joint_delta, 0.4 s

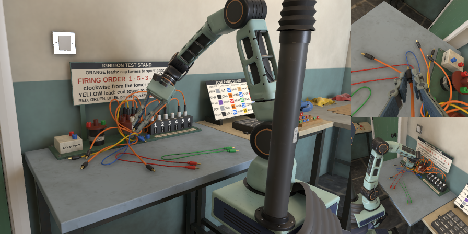R joints -16 14 -16 108 48 66 21, 472 190 127, 3 63 -78, 69 55 47, 13. Torso joints 163. Base. Camera -398 655 387, 79 -57 -23, -58 -81 2

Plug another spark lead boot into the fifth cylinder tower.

R403413522497247326510487
